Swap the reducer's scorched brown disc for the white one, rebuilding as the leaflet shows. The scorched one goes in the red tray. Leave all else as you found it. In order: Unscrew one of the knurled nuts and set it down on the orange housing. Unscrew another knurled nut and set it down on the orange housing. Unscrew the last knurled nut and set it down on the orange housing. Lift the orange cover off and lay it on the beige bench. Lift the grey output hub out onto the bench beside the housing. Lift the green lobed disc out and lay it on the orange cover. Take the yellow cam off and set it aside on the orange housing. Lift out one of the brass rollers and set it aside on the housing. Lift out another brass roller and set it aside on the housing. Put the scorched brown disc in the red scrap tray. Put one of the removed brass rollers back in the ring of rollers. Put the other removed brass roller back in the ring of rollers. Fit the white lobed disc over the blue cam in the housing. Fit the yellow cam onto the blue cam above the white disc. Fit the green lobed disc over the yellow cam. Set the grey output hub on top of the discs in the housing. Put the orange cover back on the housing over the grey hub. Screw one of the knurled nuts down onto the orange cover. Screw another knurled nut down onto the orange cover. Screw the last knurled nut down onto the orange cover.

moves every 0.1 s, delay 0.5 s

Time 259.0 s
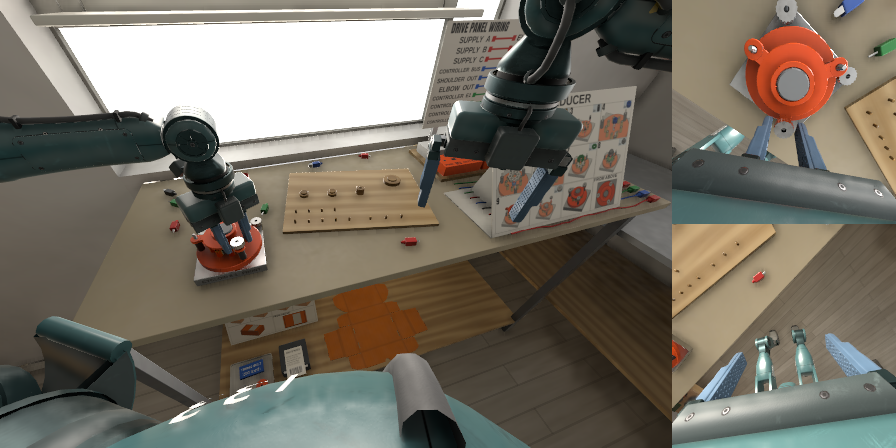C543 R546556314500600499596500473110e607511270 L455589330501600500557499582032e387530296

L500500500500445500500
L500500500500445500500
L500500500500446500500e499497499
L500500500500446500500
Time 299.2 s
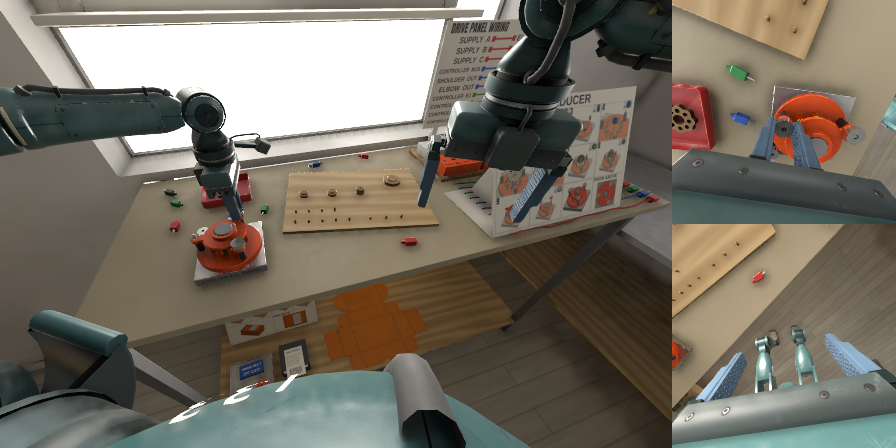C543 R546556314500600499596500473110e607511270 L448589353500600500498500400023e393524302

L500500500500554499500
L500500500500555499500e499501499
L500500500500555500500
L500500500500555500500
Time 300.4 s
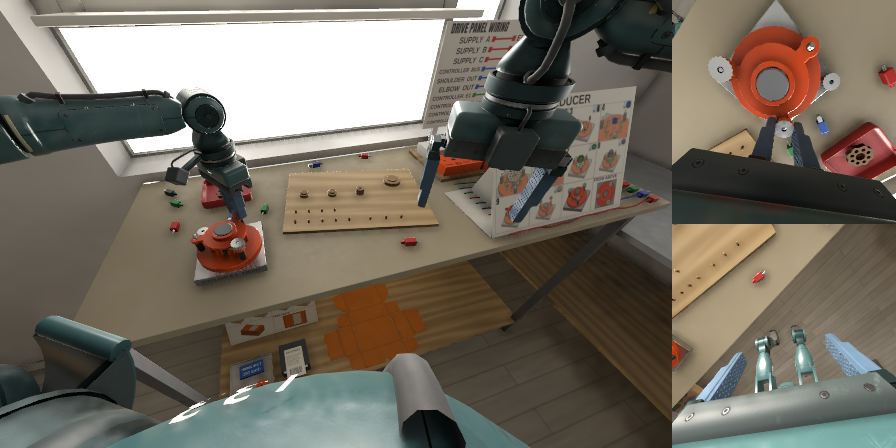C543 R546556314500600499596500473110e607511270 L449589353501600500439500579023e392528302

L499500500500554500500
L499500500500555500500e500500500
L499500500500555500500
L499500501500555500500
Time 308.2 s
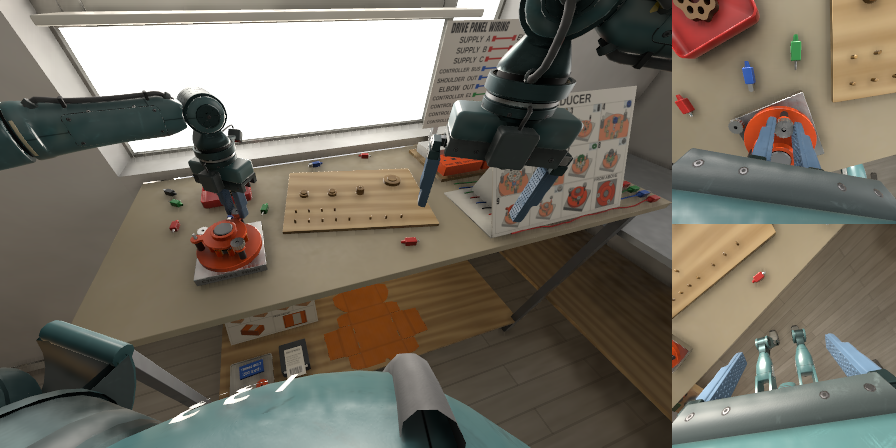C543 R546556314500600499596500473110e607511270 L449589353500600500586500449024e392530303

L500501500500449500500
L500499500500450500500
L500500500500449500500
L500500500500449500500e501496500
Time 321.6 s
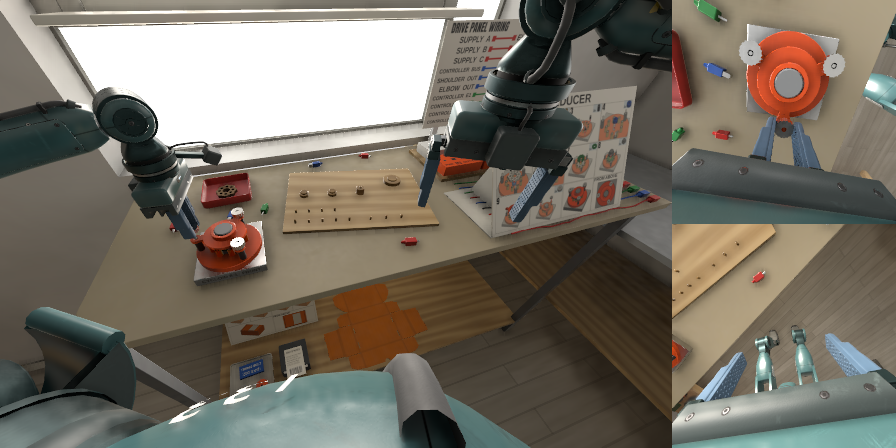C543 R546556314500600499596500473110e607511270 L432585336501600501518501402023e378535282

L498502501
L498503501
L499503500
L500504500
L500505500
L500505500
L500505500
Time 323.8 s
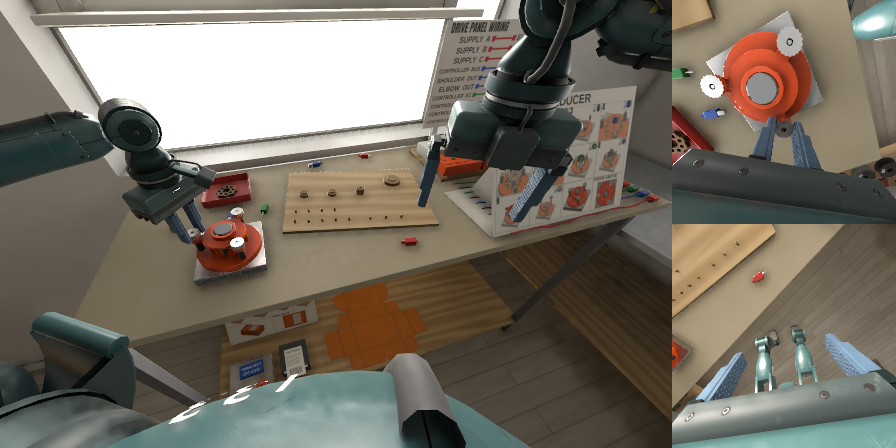C543 R546556314500600499596500473110e607511270 L431588336501600500442501418023e377537282

L499501501501552500500
L499501501500552500500
L499501501500552500500
L499501501500552500500
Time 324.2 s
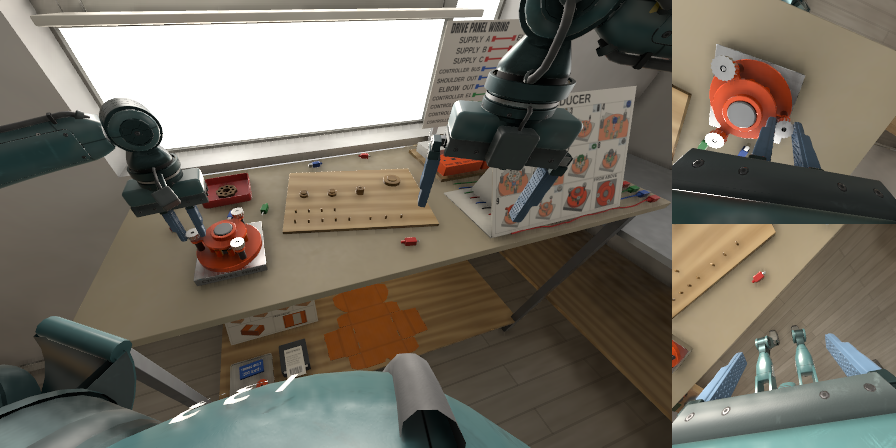C543 R546556314500600499596500473110e607511270 L431588336501600500401501484023e377537283

L499501501500552500500e501497499
L499501501500552500500
L499501501500552500500
L499501501500552500500
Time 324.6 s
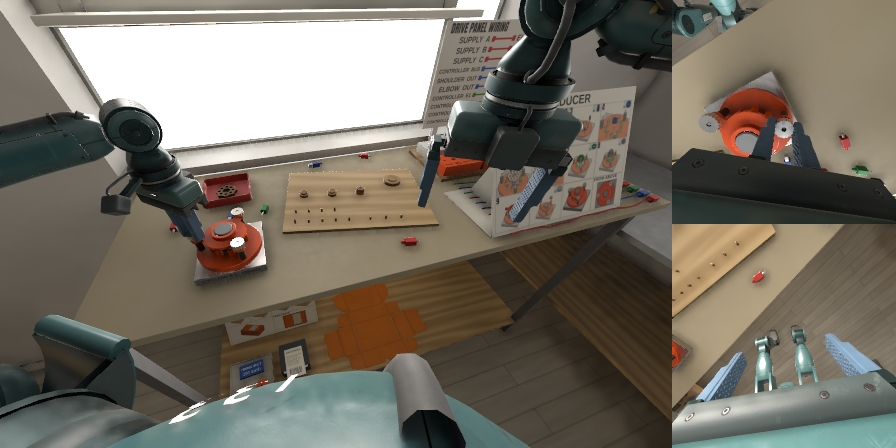C543 R546556314500600499596500473110e607511270 L431588336500600500418500558023e377537283

L499501501500553500500
L499501501500553499500
L500501501500552499500
L500501501501552500500
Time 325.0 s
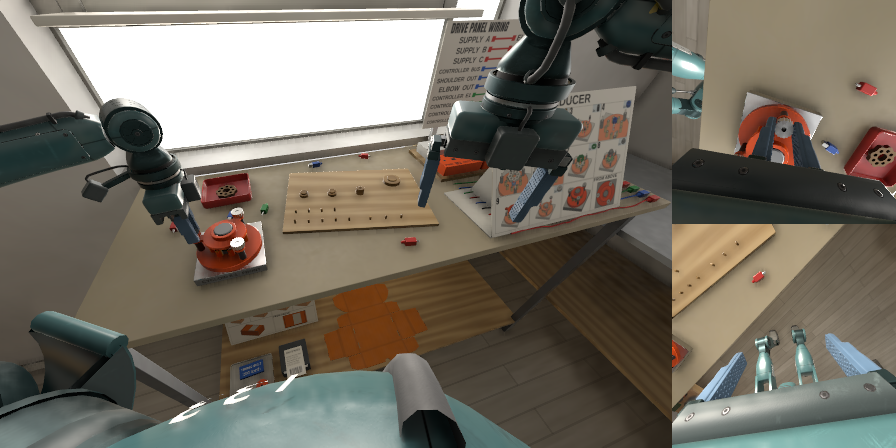C543 R546556314500600499596500473110e607511270 L431588336500600500483500599023e377536283

L500501501501552500500
L500501501500552500500e500497498
L500501501500552499500
L500501501500552499500
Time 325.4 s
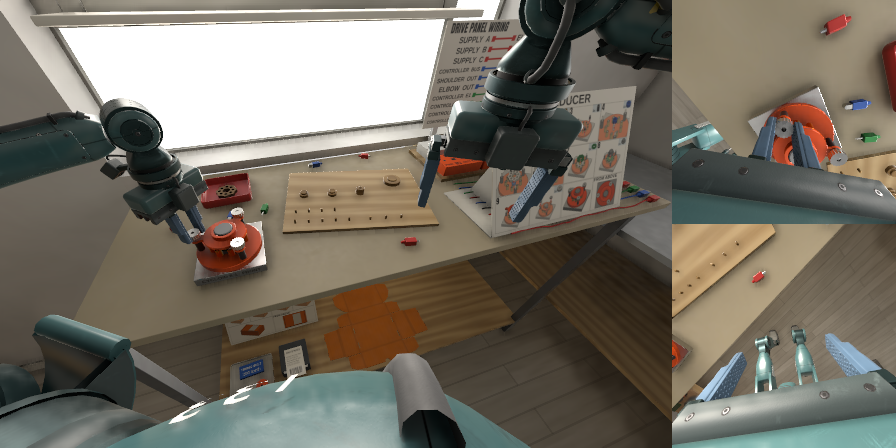C543 R546556314500600499596500473110e607511270 L431588336501600500558499582023e377537283

L499501500500552500500
L499501500501548500510
L500501500500529499509
L500501500500505499500
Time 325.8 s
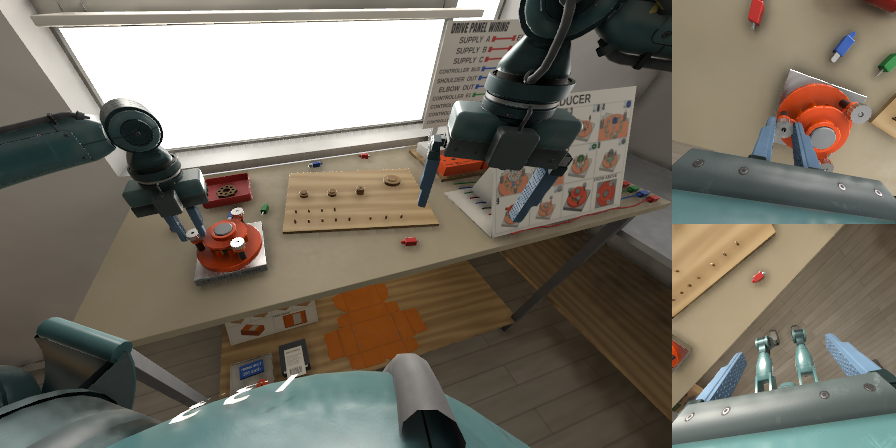C543 R546556314500600499596500473110e607511270 L431588336500600500599500517023e377536283

L500500501500478500500
L500500500500457501500
L500500500500448500500
L500500500500446500500e501498499
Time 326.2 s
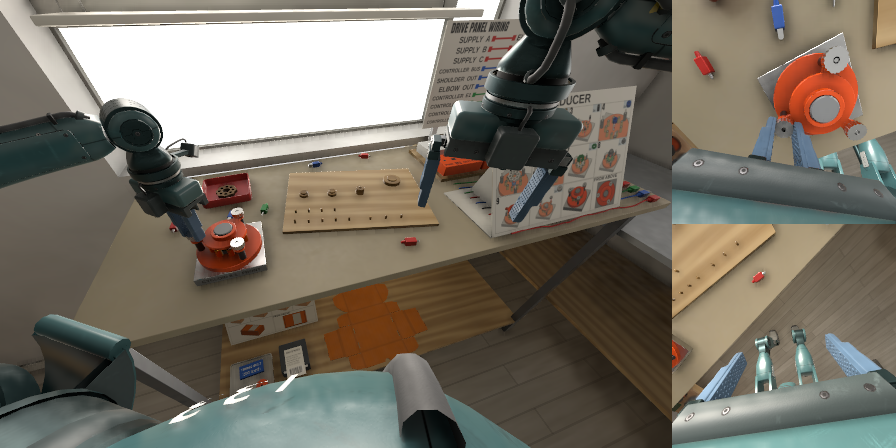C543 R546556314500600499596500473110e607511270 L431589336501600500586500448030e377537282

L500500500500445500500
L500499500500445500500
L500500500500446500500
L500500500500446500500
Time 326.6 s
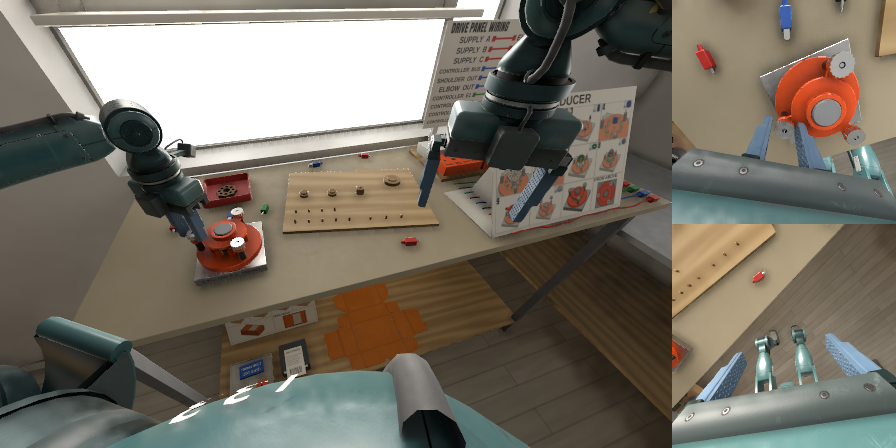C543 R546556314500600499596500473110e607511270 L431589336501600500599499486032e377537282

L500500500499446500500
L500500500499446500500
L500500500500446500500e501496500
L500500500500445500500
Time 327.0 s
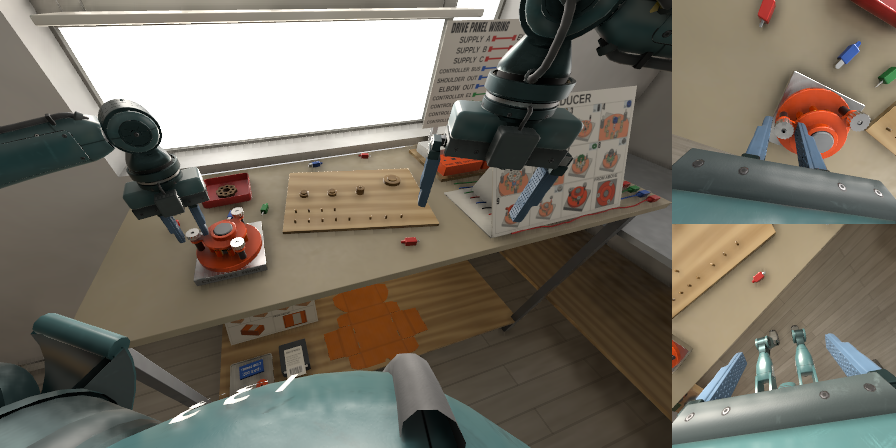C543 R546556314500600499596500473110e607511270 L431588336501600501578499563032e377537282

L500500500500445500500
L500501500499446500500
L500500500500446500500
L500500500500445500500
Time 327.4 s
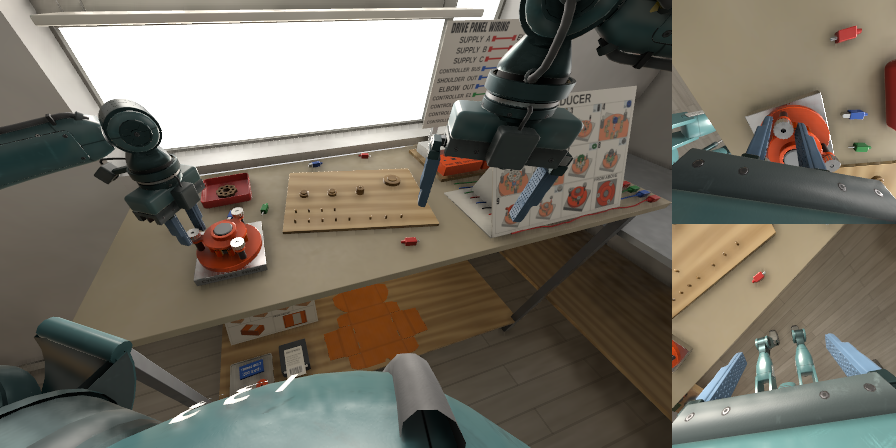C543 R546556314500600499596500473110e607511270 L431589336501600501508499600032e377537282

L500500500500445500500
L500500500499446500500
L500500500499446500500
L500500500500445500500
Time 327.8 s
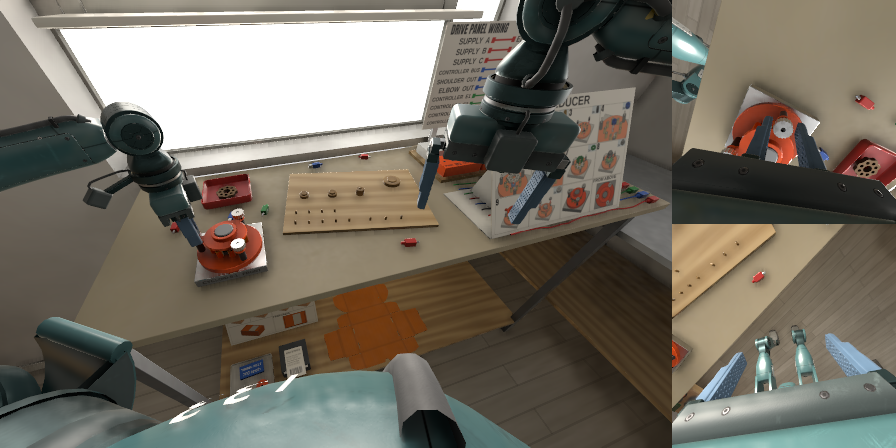C543 R546557314500600499596500473110e607511270 L431590336501600500433500574032e377537282

Re500500499 L500500500500445500500e500497500
L500500500500446500500
L500499500500446500500
L500500499500446500500
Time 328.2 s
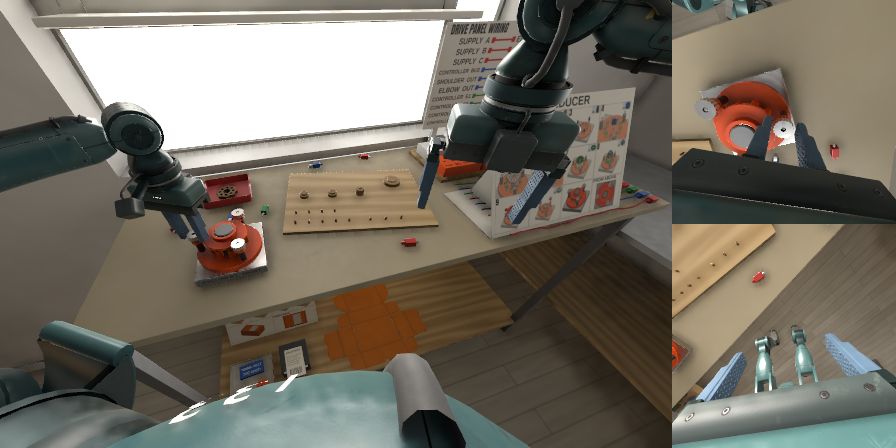C543 R546557314500600499596500473110e607511270 L431589336501600500400501501032e377538283

L500500500500446500500
L500500500500445500500
L500500500499446500500
L500500500499449500488
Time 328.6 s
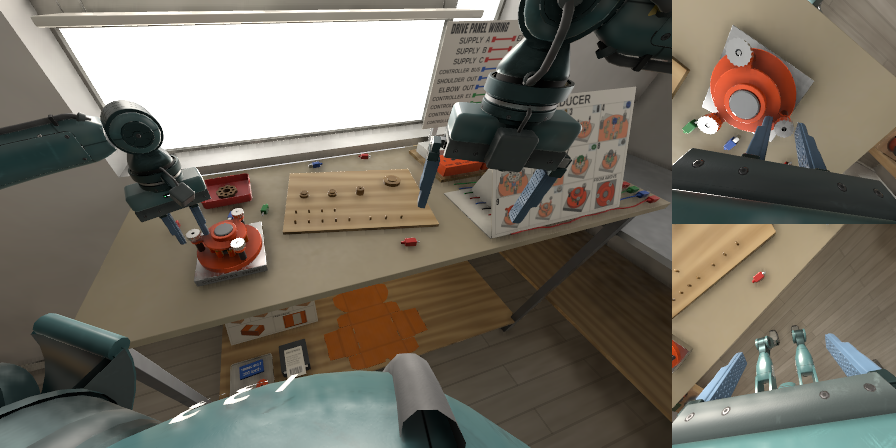C543 R546556314500600499596500473110e607511270 L431589336501600500431501428032e377537282

L500500500500467500500
L500500500501487500500
hold
L500500501500500500500
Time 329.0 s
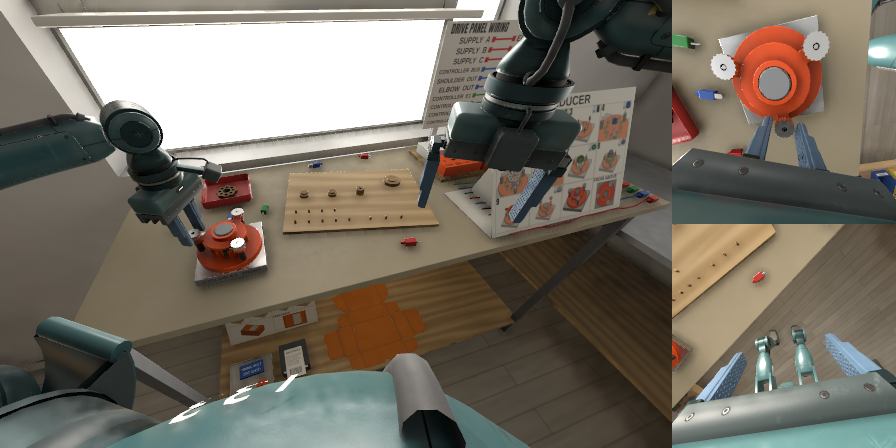C543 R546556314500600499596500473110e607511270 L431589336501600500506500400032e377537282

L500500501500500500496
Re500500499 Le500496500
hold
hold
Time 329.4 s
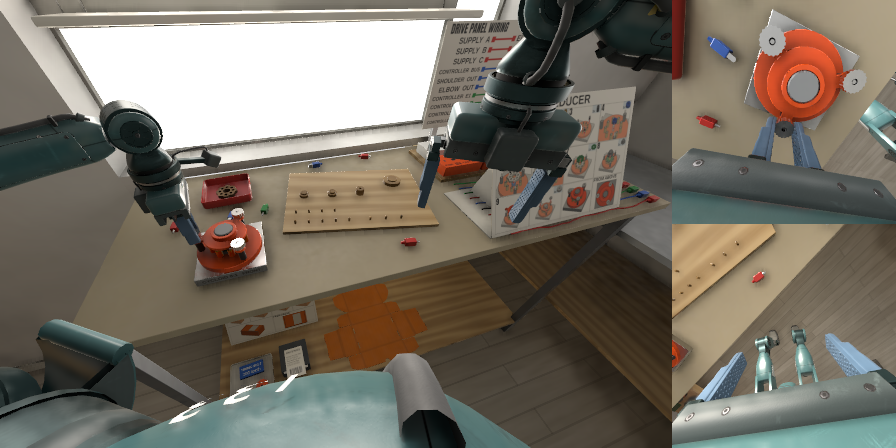C543 R546556314500600499596500473110e607511270 L431589336501600500544500410023e377538282

hold
hold
L500500501500523500500
L500500501500546500500
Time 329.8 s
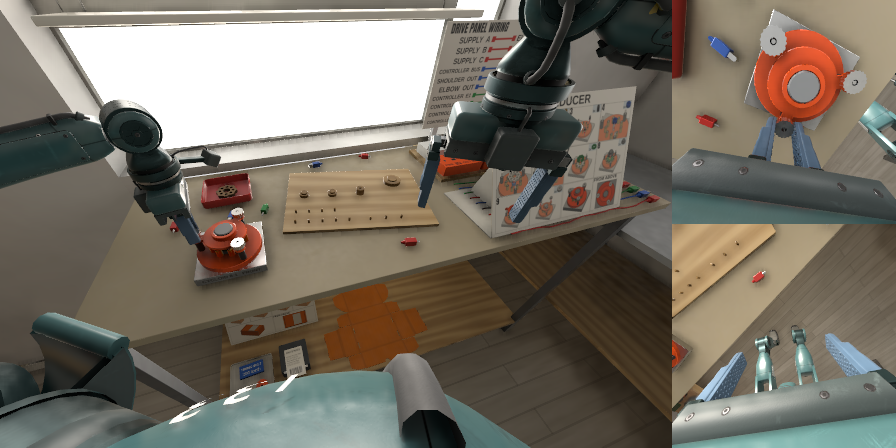C543 R546556314500600499596500473110e607510269 L431588336501600500545500410023e377536282

L500500501500555500500
L500500501500555500500
L500500501501555500500
L500500500501555500500
L500500500500555500500
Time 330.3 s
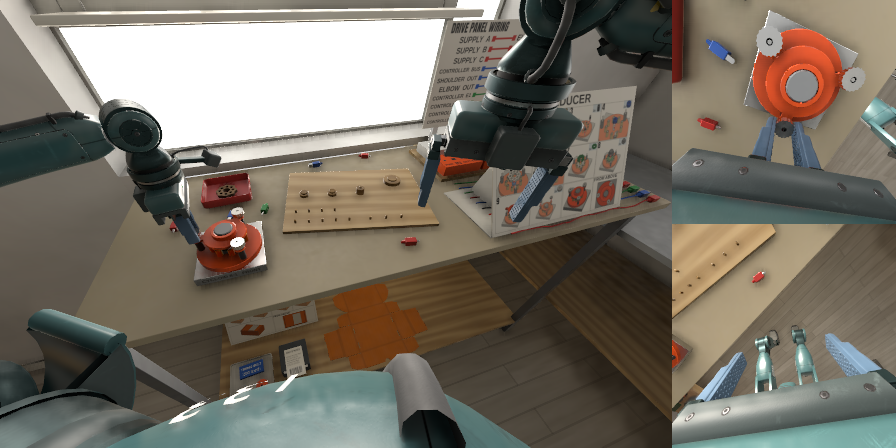C543 R546556314500600499596500473110e607510269 L431589336501600500523500403023e377536283

L500500500500555500500e501497499
L500500500500555500500
L500500500500555500500
L500500500500555500500
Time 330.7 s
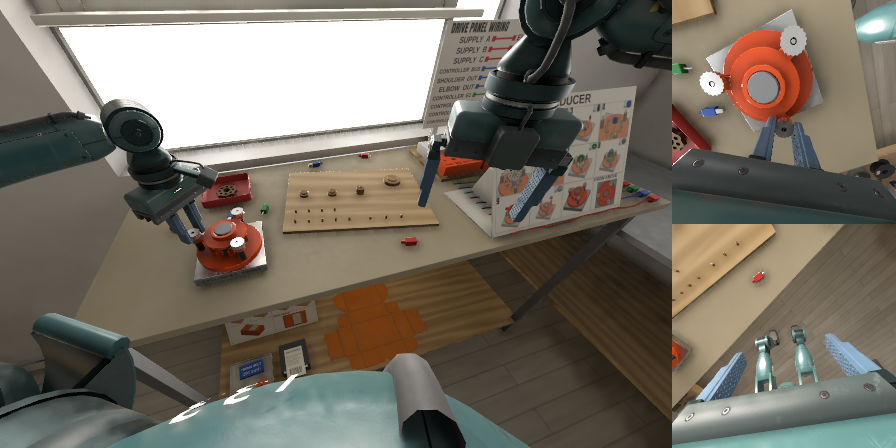C543 R546556314500600499596500473110e607510269 L431589336500600500444500417023e377537283

L499500500500554500500
L499500500500555500500
L499500500500555500500
L499500500500555500500
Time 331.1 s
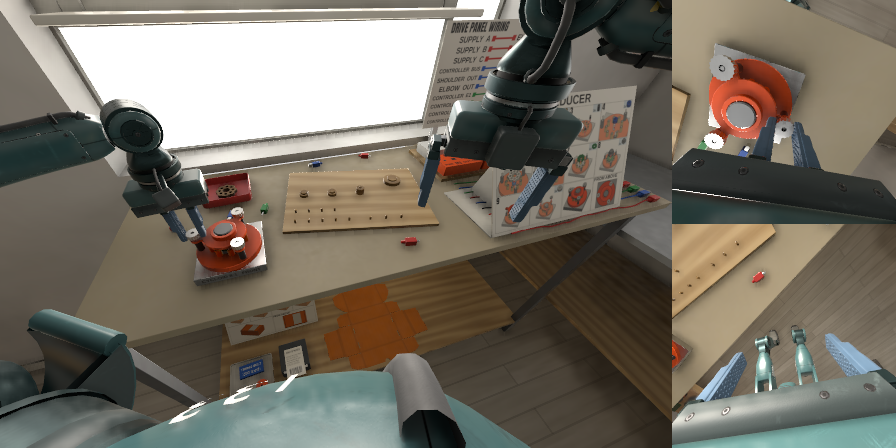C543 R546556314500600499596500473110e607510269 L431588336500600500401500485023e377536283

L499500500500555500500
L499500500500554500500e501497499
L499500501500554500500
L499500501500555500500
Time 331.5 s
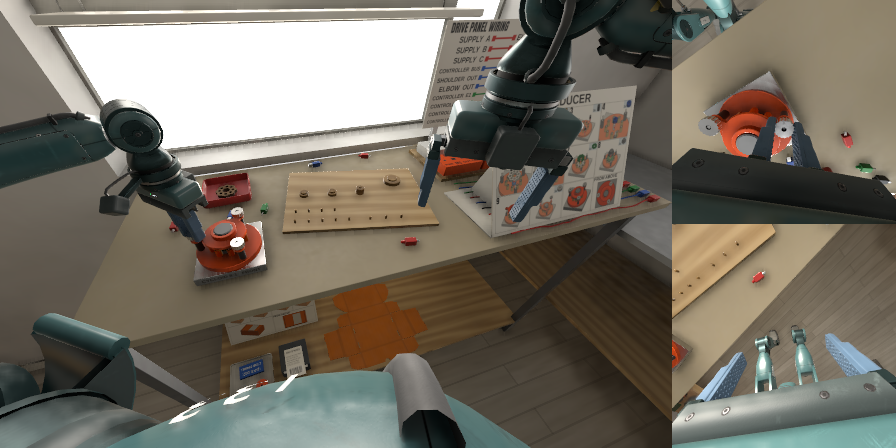C543 R546556314500600499596500473110e607510269 L431589336500600501422500562023e377537282

L499500501500555500500
L499500501500554500500
L499500501500554500500
L499500501500555500500
